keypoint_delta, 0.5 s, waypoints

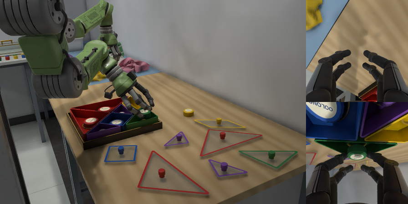R -42 372 893, 63 77 -14, 22 0 98, 42, tips 18 -29 147, 18 30 147, -18 17 144, -18 -18 144. L -231 309 1349, 0 100 0, 91 0 -40, 30, tips 18 23 146, 18 -23 146, -18 -23 147, -18 23 147. Base. Camera 444, -2 36 93, 100 5 0

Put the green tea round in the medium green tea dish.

R499526500504501515497501486t500509498i500487497m500499500r500501500 L500500500505500498496500502t500500500i500500500m500500500r500500500 B500500500
